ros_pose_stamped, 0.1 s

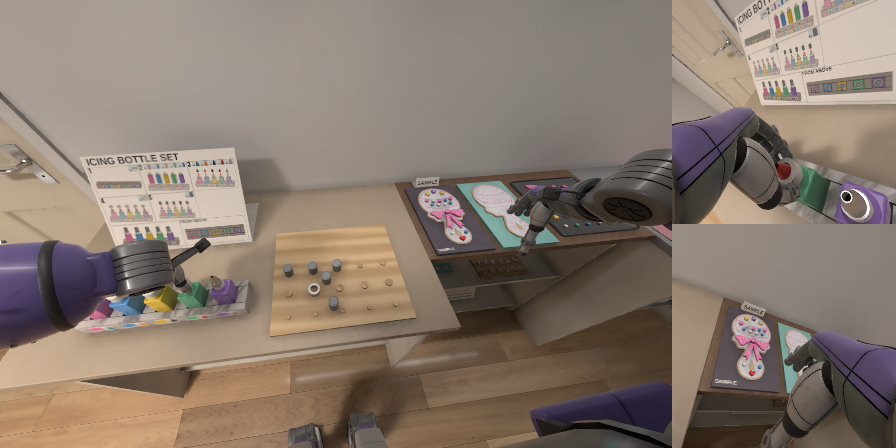R 332 -450 1062, 0 0 -100, 88 -48 0, 96, tips 15 -12 123, 21 106 124, 4 106 125, -13 107 122. L 379 307 945, 0 0 -100, -69 -72 0, 26, tips 15 -26 124, 23 -68 125, 6 -67 125, -10 -43 56. Base. Camera 84 -12 1429, 65 -10 -75, -15 -99 0
right_pose: {position: {x: 0.3317, y: -0.4500, z: 1.0619}, orientation: {x: -0.861, y: -0.509, z: 0.000, w: 0.002}}
right_gripper: {position: 0.0960}
right_thumb: {thumb_x: 0.0150, thumb_y: -0.0121, thumb_z: 0.1231}
right_index: {index_x: 0.0211, index_y: 0.1057, index_z: 0.1242}
right_middle: {middle_x: 0.0040, middle_y: 0.1063, middle_z: 0.1253}
right_ring: {ring_x: -0.0125, ring_y: 0.1067, ring_z: 0.1216}
left_pose: {position: {x: 0.3789, y: 0.3067, z: 0.9452}, orientation: {x: -0.927, y: 0.375, z: 0.002, w: 0.000}}
left_gripper: {position: 0.0263}
left_thumb: {thumb_x: 0.0151, thumb_y: -0.0259, thumb_z: 0.1243}
left_index: {index_x: 0.0232, index_y: -0.0678, index_z: 0.1245}
left_middle: {middle_x: 0.0058, middle_y: -0.0666, middle_z: 0.1251}
left_ring: {ring_x: -0.0102, ring_y: -0.0434, ring_z: 0.0557}
base: {forward: 0.0000, left: 0.0000, turn_left: 0.000}

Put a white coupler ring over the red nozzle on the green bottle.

right_pose: {position: {x: 0.3322, y: -0.4498, z: 1.0619}, orientation: {x: -0.861, y: -0.509, z: 0.000, w: 0.002}}
right_thumb: {thumb_x: 0.0149, thumb_y: -0.0120, thumb_z: 0.1231}
left_pose: {position: {x: 0.3784, y: 0.3072, z: 0.9434}, orientation: {x: -0.803, y: 0.596, z: 0.002, w: 0.001}}
left_gripper: {position: 0.0113}
left_thumb: {thumb_x: 0.0155, thumb_y: -0.0419, thumb_z: 0.1203}
left_index: {index_x: 0.0225, index_y: -0.0621, index_z: 0.1235}
left_middle: {middle_x: 0.0058, middle_y: -0.0586, middle_z: 0.1223}
left_ring: {ring_x: -0.0102, ring_y: -0.0430, ring_z: 0.0557}
